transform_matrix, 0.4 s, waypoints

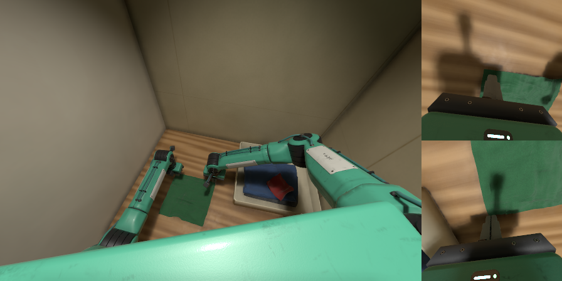R 504 -90 27, 2 -2 -100, 41 91 -1, 1. L 572 116 32, 5 -15 -99, -40 -91 12, 0. Base. Head -9 52. Camera 132 -12 879, 61 -9 -79, -15 -99 0
right matrix: -0.913 0.408 0.016 0.504 0.408 0.913 -0.015 -0.090 -0.021 -0.007 -1.000 0.027; gripper: 0.001
left matrix: 0.917 -0.396 0.054 0.572 -0.384 -0.911 -0.150 0.116 0.109 0.117 -0.987 0.032; gripper: 0.000
base: 0.000 0.000 0.000
head: -0.151 0.902

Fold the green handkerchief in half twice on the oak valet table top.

right matrix: -0.912 0.408 -0.037 0.505 0.408 0.913 0.011 -0.085 0.039 -0.006 -0.999 0.042; gripper: 0.024
left matrix: 0.911 -0.394 0.122 0.505 -0.378 -0.916 -0.134 0.117 0.164 0.076 -0.983 0.061; gripper: 0.028
head: -0.149 0.905
